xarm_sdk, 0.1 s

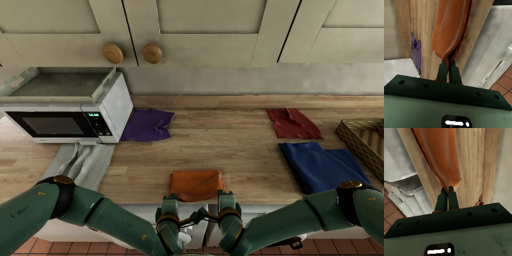R 343 -110 970, 79 1 -61, 61 2 79, 5. L 331 71 963, 80 1 -60, -60 -1 -80, 7. Base. Head 0 46. Camera 99 0 1586, 70 0 -72, 0 -100 0
right.set_servo_cartesian([342.9, -109.5, 969.8, 127.5, 0.5, 90.8])
right.set_gripper_position(38)
left.set_servo_cartesian([331.4, 71.1, 962.6, -127.2, 0.1, -89.3])
left.set_gripper_position(51)
base.move(0.0, 0.0, 0.0)
head.move(0.1, 45.8)

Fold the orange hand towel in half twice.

right.set_servo_cartesian([354.7, -109.9, 1001.9, 128.9, 0.4, 90.8])
right.set_gripper_position(4)
left.set_servo_cartesian([347.8, 71.5, 998.4, -128.7, 0.1, -89.3])
left.set_gripper_position(56)
base.move(0.0, -0.1, 0.0)
